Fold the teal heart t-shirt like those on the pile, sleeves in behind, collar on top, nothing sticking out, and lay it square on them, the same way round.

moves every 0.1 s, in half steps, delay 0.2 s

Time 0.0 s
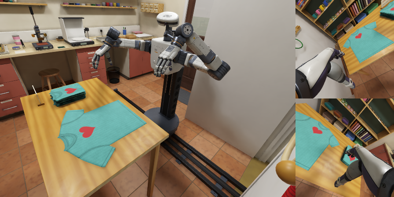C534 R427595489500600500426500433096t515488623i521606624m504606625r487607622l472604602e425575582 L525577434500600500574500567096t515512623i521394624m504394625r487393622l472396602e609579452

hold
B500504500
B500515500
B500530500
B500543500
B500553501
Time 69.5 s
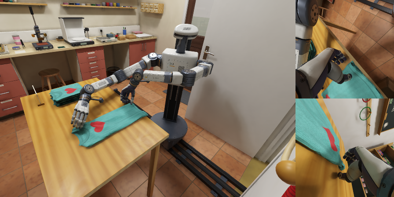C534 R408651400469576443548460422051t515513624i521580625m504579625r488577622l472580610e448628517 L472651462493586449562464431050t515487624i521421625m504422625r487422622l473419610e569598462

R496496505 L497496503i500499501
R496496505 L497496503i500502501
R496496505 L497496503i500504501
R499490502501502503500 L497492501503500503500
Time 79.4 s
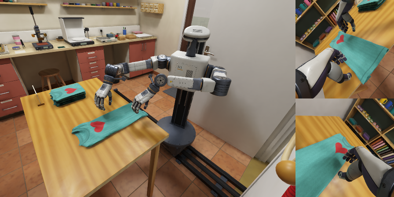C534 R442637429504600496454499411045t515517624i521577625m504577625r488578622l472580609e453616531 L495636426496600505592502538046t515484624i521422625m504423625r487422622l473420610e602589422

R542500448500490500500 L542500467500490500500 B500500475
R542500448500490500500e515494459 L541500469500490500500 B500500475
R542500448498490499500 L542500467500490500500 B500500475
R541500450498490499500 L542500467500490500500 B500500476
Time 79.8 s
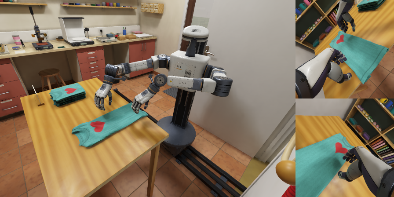C534 R442637429504600497454499411045t515517624i521577625m504577625r488578622l472580609e455616531 L495636426496600505592502538046t515484624i521422625m504423625r487422622l473420610e602588419

R541500450500490500500 L541500469500492500500 B500500476
R539500450499490502500 L539500469500492500500 B500500476
R539500451499492502500 L539500469500490500500e537492491 B500500477
R538500453500492500500 L537500470500490500500 B500500478
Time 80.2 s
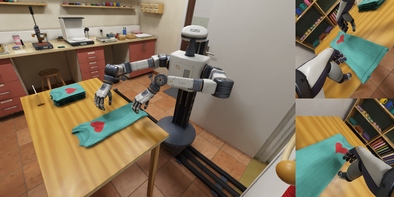C534 R442637429504600496454499411045t515517624i521577625m504577625r488578622l472580609e458615531 L495636426496600504593502538046t515484624i521422625m504423625r487422622l473420610e601588415

R537500455500492500500 L536500472500492500500 B500500478
R535500457500492500500 L536500474501492498500 B500500479
R532500458500492500500 L534500473501492498500 B500500480
R529500461500492500500 L531500474500492500500 B500500481
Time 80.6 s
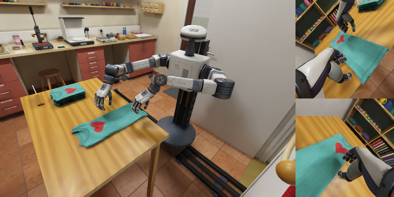C534 R442637429504600496454498411045t515517624i521577625m504577625r488578622l472580609e461614531 L495636426496600504592502538046t515484624i521422625m504423625r487422622l473420610e601587412

R529500463500492500500 L531500476500492500500 B500500482
R527498467500494500500 L528500479500494500500 B500500483
R527500469500494500500 L526500479500494500500 B500500484
R522500471500494500500 L523500482500494500500 B500500486
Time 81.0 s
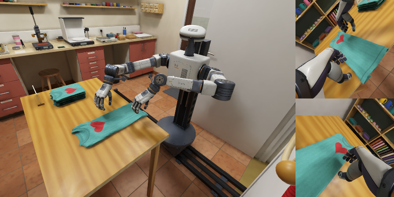C534 R442637429504600496454499411045t515517624i521577625m504577625r488578622l472580609e464614531 L495636426497600505592501538046t515484624i521422625m504423625r487422622l473420610e600588409

R521500473500494500500 L520500483500494500500e522494497 B500500488
R518500476 L518500485 B500500489
R514500481500496500500 L516500488500498500500 B500500491
R511500485e506492489 L513500492500496500500 B500500493
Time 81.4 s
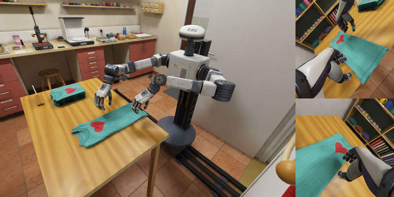C534 R442637429504600496454499411045t515517624i521577625m504577625r488578622l472580609e466613531 L495636426496600505592502538046t515484624i521422625m504423625r487422622l473420610e599588408

R510500488 L509500492 B500500494
R507500492500498500500 L506500494 B500500496
R504500495 L503500497 B500500497
L503500499
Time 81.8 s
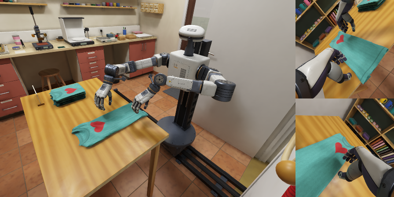C534 R442637430504600497453499412045t515517624i521577625m504577625r488578622l472580609e467612531 L495636426496600505593502538046t515484624i521422625m504423625r487422622l473420610e599588407

hold
hold
R500502500 L487502489
R500504500498502499500 L473504479502498501500
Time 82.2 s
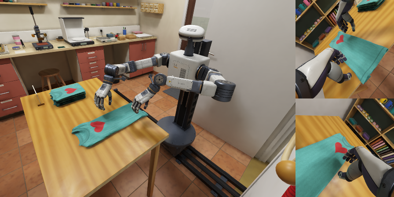C534 R442637430504600496454499411045t515517624i521577625m504577625r488578622l472580609e468612531 L495636426496600505593502537046t515484624i521422625m504423625r487422622l473420610e599588407

R500506500497504497500 L465508472503496503500
R500506500 L462508469
R503506499499504497500 L458508466501496503500
R503508499497504497500 L457508465503496503500
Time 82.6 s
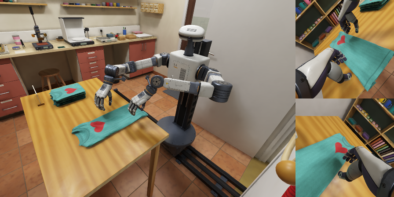C534 R442638430505600495452498412045t515517624i521577625m504577625r488578622l472580609e467612531 L489637422495600506592502539046t515484624i521422625m504423625r487422622l473420610e596589407

R503510499497504497500 L455512465503496503500e465508510
R500510500497504497500 L457512463503496503500
R500512500497504497500 L458512466503494503500
R500512500497504497500 L462514469503494503500
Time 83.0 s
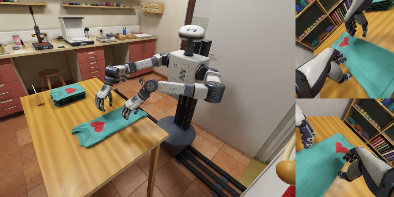C534 R442640429507600493450497414045t515517624i521577625m504577625r488578622l472580609e467614532 L480639414494599508591502541046t515484624i521422625m504423625r487422622l473420610e589592409

R501514498497506497500 L464514474503496505500
R500514500497506497500 L472516476503496505500
R502516501497504497500 L479516481501494503500
R503514499497504497500 L483516486501494503500
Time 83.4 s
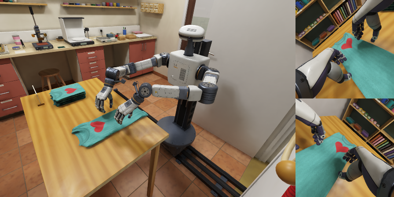C534 R442642429509599490447496415045t515517624i521577625m504577625r488578622l472580609e467616533 L472642409491599510590503544046t515484624i521422625m504423625r487422622l473420610e582595411

R503516499 L486516491
R501516498 L489516494
R501518498 L492516498
R500518500 L492518498
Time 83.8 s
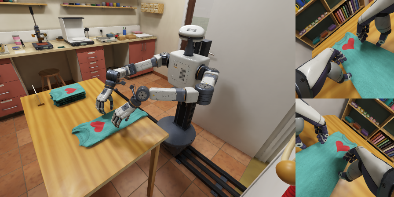C534 R443646429510599488444496417045t515517624i521577625m504577625r488578622l472580609e467618534 L468646406489599511588504547046t515484624i521422625m504423625r487422622l473420610e578598413

R502518501 L495516496
R502516501498500499500 L497516497
R501516498 L496516499
R501516498 L498516499
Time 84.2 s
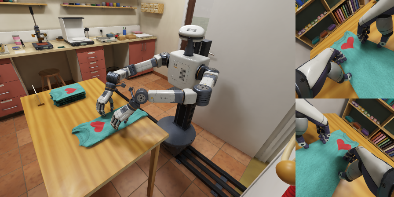C534 R443650429510599488444496417045t515517624i521577625m504577625r488578622l472580609e467620534 L467649405489599511588504547046t515484624i521422625m504423625r487422622l473420610e577600414

R500514500 L498514499
R500512500 L501510498e500500500
L500506500e502494501
hold
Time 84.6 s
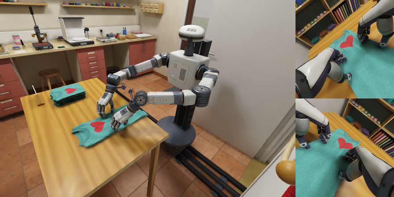C534 R443652429511599487444495417045t515517624i521577625m504577625r488578622l472580609e468622535 L466652405489599511588504547046t515484624i521422625m504423625r487422622l473420610e576602414

R500502500
hold
hold
R500502500 L500502500
R500506500 L500506500
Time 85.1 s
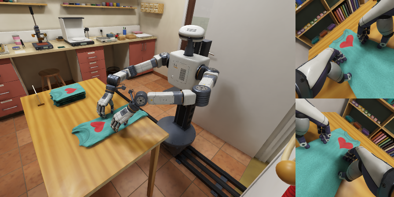C534 R443653429511599487444495417045t515517624i521577625m504577625r488578622l472580609e468623535 L466653405489599511588504547046t515484624i521422625m504423625r487422622l473420610e576601414

R500508500 L500506500
R500506500 L500506500
R500506500
L498506499
Rt500499500
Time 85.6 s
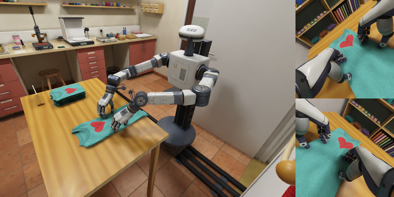C534 R443654429510599487444495417045t515517624i521577625m504577625r488578622l472580609e468623535 L466653405489599511588504547046t515484624i521422625m504423625r487422622l473420610e576601414

Rm499500500 Lt499500501m500500501
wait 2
Rt500498501 Lm500499500
R499506497t500504500i500495500m500495500r500495500l500494500 Lt500495500i500505500m500506500r500505500l500503500
R497506497 L497506497
R496506494t500505500i500495500r500494500l500494500 L495506496t500494499i500505500r500505500
R494506494t500504500i500496500m500495500r500494500l500494500 L493508496t500494499i500504500m500506499r500506500l500503500
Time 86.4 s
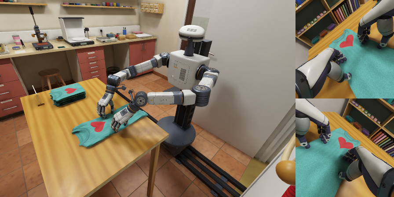C534 R443654429510599487444495417044t515517624i521576625m503576625r488576622l472579609e468623535 L466653405489599511588504547044t515483625i521423625m504424626r487423622l473421610e576601414

R494506494t500504500i500496500r500494500l500495500 L496506494i500504501m500506500r500506500
Rt499504500i500496500m500496500r500494500l500495500 L496506494t500496500i500504500m500505500r500506500l500503500
R495506496t499505500i500496500m500496500r500494500l500495500 L494506494i500505500m500505500r500506500l500504500
R493506496t499505500i500496500m500496500r500494500l500495500 L494506494t500496500i500507500m500505500r500506500
